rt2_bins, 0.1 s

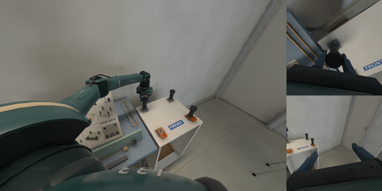R 245 -425 1066, 96 24 -12, 26 -89 38, 110. L 577 343 828, 0 -1 -100, 26 -97 1, 46. Base. Head 33 39. Camera 101 47 1333, 65 42 -63, 54 -84 0

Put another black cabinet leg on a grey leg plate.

0 128 128 128 128 128 128 0 128 128 124 128 128 128 171 128 128 128 128 128
